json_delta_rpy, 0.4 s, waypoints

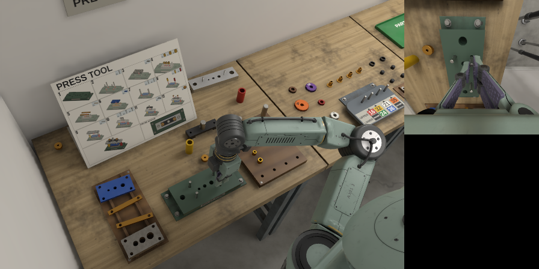R 578 -39 937, 0 0 -100, -99 16 0, 6. Base. Camera 250 397 1931, 40 -41 -82, -65 -76 6

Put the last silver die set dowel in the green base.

{"arm": {"position": {"x": 0.1, "y": 0.9, "z": -9.1}, "grip": 0.00}}
